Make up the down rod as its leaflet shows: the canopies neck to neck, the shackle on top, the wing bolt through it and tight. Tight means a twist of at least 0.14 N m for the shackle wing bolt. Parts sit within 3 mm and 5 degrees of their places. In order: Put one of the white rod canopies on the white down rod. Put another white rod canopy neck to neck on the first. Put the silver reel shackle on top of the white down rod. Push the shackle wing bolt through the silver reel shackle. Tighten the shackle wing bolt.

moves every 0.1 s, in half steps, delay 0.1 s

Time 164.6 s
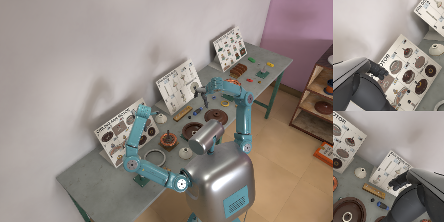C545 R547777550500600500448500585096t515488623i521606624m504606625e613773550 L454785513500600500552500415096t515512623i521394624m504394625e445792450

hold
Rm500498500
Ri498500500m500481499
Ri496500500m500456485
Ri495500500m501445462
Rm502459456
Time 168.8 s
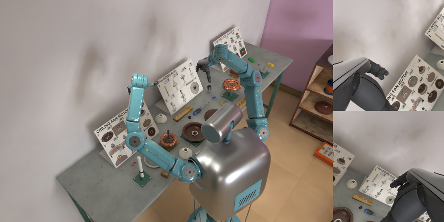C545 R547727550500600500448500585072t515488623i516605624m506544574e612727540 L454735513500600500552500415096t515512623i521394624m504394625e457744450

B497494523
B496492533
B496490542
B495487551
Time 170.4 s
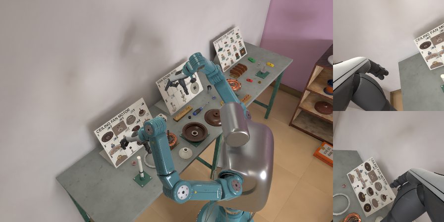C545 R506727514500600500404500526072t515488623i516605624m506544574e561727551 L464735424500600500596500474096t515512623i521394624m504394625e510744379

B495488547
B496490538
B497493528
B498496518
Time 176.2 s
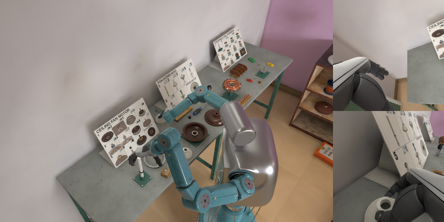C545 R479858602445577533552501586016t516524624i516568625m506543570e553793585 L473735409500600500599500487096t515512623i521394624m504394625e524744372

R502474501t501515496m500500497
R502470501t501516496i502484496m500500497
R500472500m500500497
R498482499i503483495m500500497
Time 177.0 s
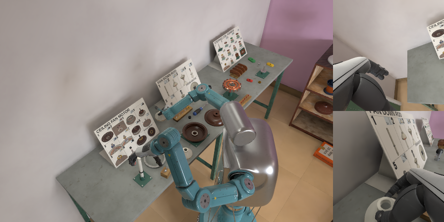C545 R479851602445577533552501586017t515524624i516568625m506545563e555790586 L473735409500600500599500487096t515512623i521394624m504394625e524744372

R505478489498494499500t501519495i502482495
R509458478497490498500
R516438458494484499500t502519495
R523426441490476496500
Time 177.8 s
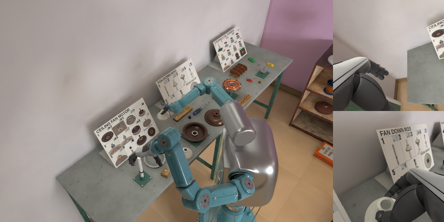C545 R486825578441581504522510597017t515524624i516568625m506545563e566778593 L473735409500600500599500487096t515512623i521394624m504394625e524744372

R505424402485462498500
R497426399487462499500
R486430397488462500500
R477434394490464501500e464464475 Le499500502
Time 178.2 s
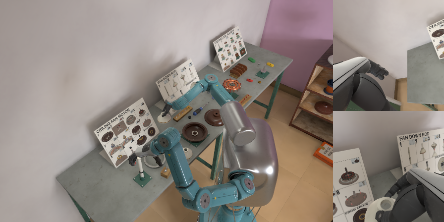C545 R485809555444581481494519598017t515524624i516568625m506545563e563772591 L473735409500600500599500487096t515512623i521394624m504394625e524744372

R469440394492468505500e453462466
R463444392496470507500e445468459
R456450393499474506500e437468446
R450454391500476507500
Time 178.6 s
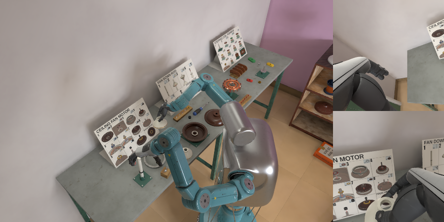C545 R479798534447578467474522594017t515524624i516568625m506545563e555767585 L473735409500600500599500487096t515512623i521394624m504394625e524744372

R447460389505480508500
R444468390506484509500
R442478389508486510500
R440486388511488509500
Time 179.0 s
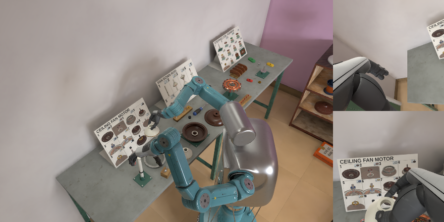C545 R467790510448577463460516590017t515524624i516568625m506545563e540760569 L473735409500600500599500487096t515512623i521394624m504394625e524744372

R444498385514490508500
R449512386514492508500
R457526395511494509500
R467534409509496508500
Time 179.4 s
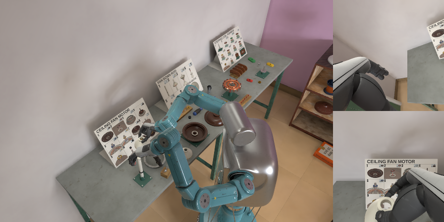C545 R455790485447578467453505588017t515524624i516568625m506545563e528758545 L473735409500600500599500487096t515512623i521394624m504394625e524744372

R478536432507496504500
R489534458505498503500
R496520481
hold
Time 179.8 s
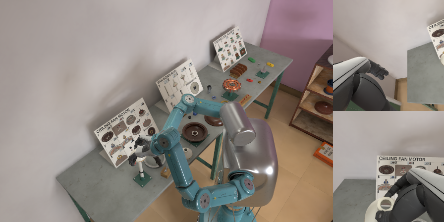C545 R451798472445578469451500587017t515524624i516568625m506545563e524762528 L473735409500600500599500487096t515512623i521394624m504394625e524744372

R499502502
hold
hold
R500500500500498500500
R500504500t503519495
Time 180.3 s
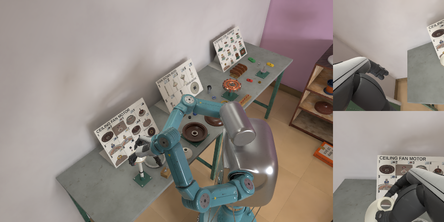C545 R451798472445577469451500587017t515524624i516568625m506545563e524762528 L473735409500600500599500487096t515512623i521394624m504394625e524744372

R500510500498500499500
R499522497
R499532497
R500538500
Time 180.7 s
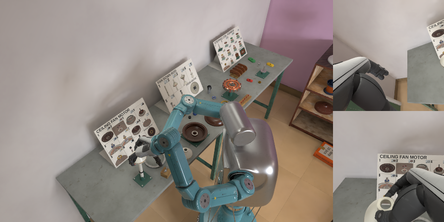C545 R451800472445578469451500587017t516524624i516568625m506545563e523764529 L473735409500600500599500487096t515512623i521394624m504394625e524744372

R502536501
R500530500
R500522500
R500518500
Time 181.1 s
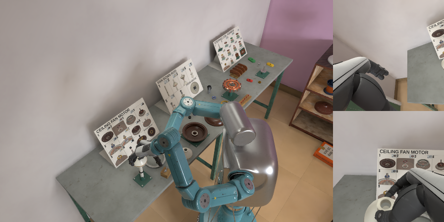C545 R451808472445578469451500587017t516524624i516568625m506545563e522767529 L473735409500600500599500487096t515512623i521394624m504394625e524744372

R500518500
R500520500
R500526500
R500538500
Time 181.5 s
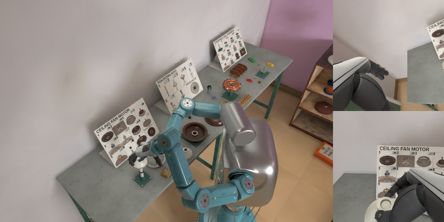C545 R451812472445577469451500587017t516524624i516568625m506545563e522769529 L473735409500600500599500487096t515512623i521394624m504394625e524744372

R500550500
R500560500
R500572500
R500574500
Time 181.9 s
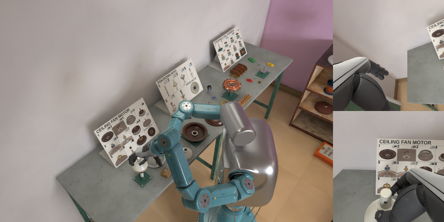C545 R451823472445578469451500587017t516524624i516568625m506545563e521775528 L473735409500600500599500487096t515512623i521394624m504394625e524744372

R500572500
R502564501
R502554501
R500542500
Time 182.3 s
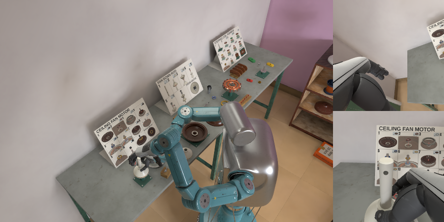C545 R451838472445578469451500587017t516524624i516568625m506545563e521783527 L473735409500600500599500487096t515512623i521394624m504394625e524744372

R500528500
R501514498t501510498i501490498
Rt499500500i500499500
R500500500t500499500i500501500
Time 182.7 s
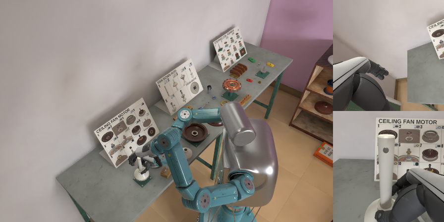C545 R451845472445577469451500587017t516524624i515568625m506545563e521787526 L473735409500600500599500487096t515512623i521394624m504394625e524744372

Rt500498500i500501500
Rt500498500i500502500
Rt500498500i500502500
Rt500494500i500507500m500499504
Rt500495500m500498507
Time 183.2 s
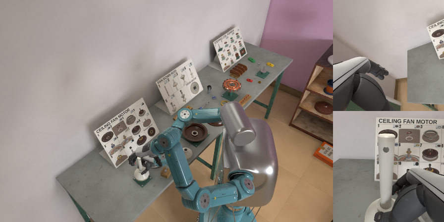C545 R451845472445578469451500587022t516521624i515571626m506545563e521787526 L473735409500600500599500487096t515512623i521394624m504394625e524744372

Rm500498507
Rm500500506
Rm500501505 Lm500501500
Li498500500m500515500
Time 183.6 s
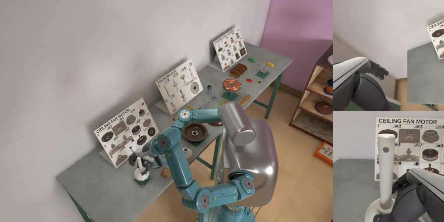C545 R451845472445578469451500587028t515516624i515577626m506543571e521787526 L473735409500600500599500487096t515512623i521394624m504394625e524744372

Li496500500m500547485
Li495500500m501555465
Lm502542453
Li498500500m502518464
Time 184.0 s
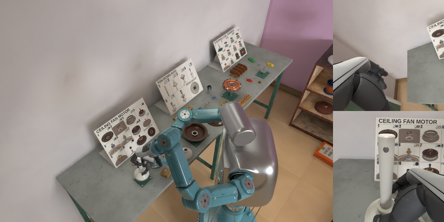C545 R451845472445578469451500587029t515516624i515577626m506544574e521787526 L473735409500600500599500487077t515512623i517395624m505447601e524744372

hold
hold
hold
R510492506t500495500i500505500 L503516514512506500500t500495501i500505501e504514479
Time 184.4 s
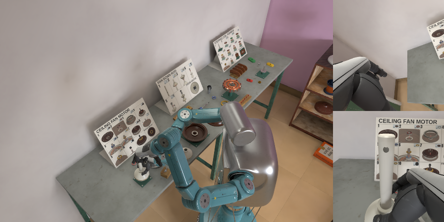C545 R451845472445578469451500587029t515516624i515577626m506544574e521787526 L473735409500600500599500487072t515512623i516395624m506457575e524744372

R522484514 L508536529523514500500t500489501i500511501e505532458
R537476520 L514556542533520500500t500487501i500511501e507550443
R545470530t500502500i500499500 L518572554539524498500t500487500i500512500e504568441
R552466553500502496500t500508500i500493500m500500499 L521584565543526496500t500488500i500513500e502584444
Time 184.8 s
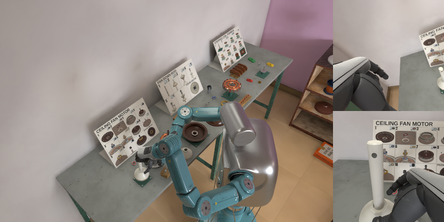C545 R455842474445577468450500587035t515512624i515582626m506544574e521785531 L475742416500599515598503478057t515502624i516405625m506457575e525750365

R554462576501502491500t500503500i500498500m500500501 L522590570546528494500t500498500i500503500e502590452
R555464598502502489500t500505500i500496500m499500500 L523592573543528491500t500489500i500511500m500500498e506588459
R555466609502504489500t500498500i500501500m500500501 L522592575540526492500t500497500i500503500m500500499
R554468614500504488500 L521592576537522490500t500496500i500504500
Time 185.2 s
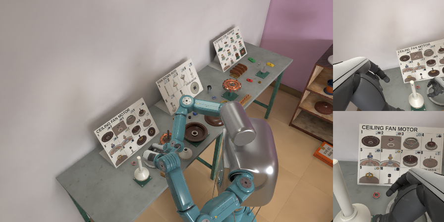C545 R467834490448580469451502587029t515517624i515578626m506544574e525777548 L480761431509590543592509461042t515493624i516415625m506457574e526768354

R553468615501504487500 L523592576532520490500t500495500i500506500
R555470616503504488500t500499500e574472598 L523592576531518488500t501485498i501516498m500500497
R552472617503504488500e586472596 L523592576529516487500t499500500i499500500m500500501
R552476617503504488500 L525592577525514487500t499504500i499493500
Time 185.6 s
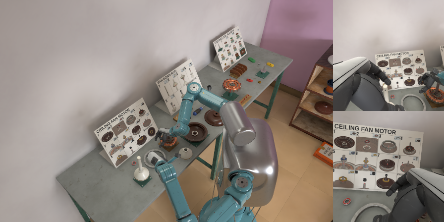C545 R479827514454584471454505589030t515515624i515578626m506544575e539771571 L485780449523576561586514450028t515484624i516426625m506457573e526784352

R551478619503506488500 L528592576522512488500t499508501i499490501
R551480619505506489500 L530590577522508488500t500503500e492558524
R552482617504504490500 L531590576520506487500
R553486615504506490500 L534588573518504486500
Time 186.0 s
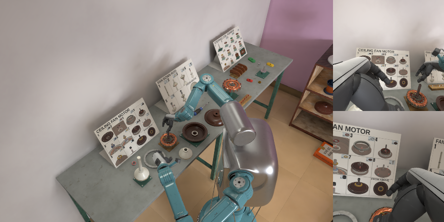C545 R492822543461589475458507591030t515515624i515578626m506544575e568771592 L492802468537559571582515445035t515487624i515419625m506457574e524801358

R555490616504508490500 L538588575517502484500
R555494616503506492500 L539588574515500483500
R555496616503506492500 L543588571515498483500
R559498614504508493500 L546588571515496483500
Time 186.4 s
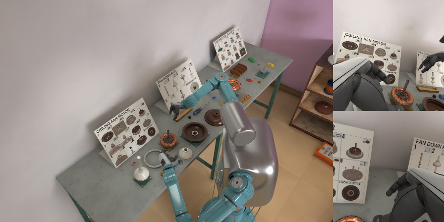C545 R503820566465591478462508592030t515515624i515578626m506544575e587777598 L499818482544547577583512445035t515487624i515419626m506457574e523812365

R561502611504508493500 L544588570515494483500
R563506610503508495500e595548488 L546588571513492482500
R566508609505510496500e583548483 L547588569513490482500
R565508600505508496500e569544480 L544582562513490482500
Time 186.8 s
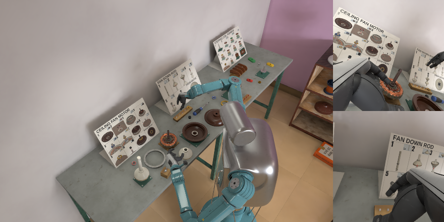C545 R516820590468593481468508594030t515515624i515578626m506544575e609786598 L510837498546532583586507449035t515487624i515419626m506457574e529831377

R559508586504508498500 L538572557511490486500
R547506565503506499500 L529556544509490489500
R535506546503504499500 L520540532507492493500
R518502523 L509522515503496495500
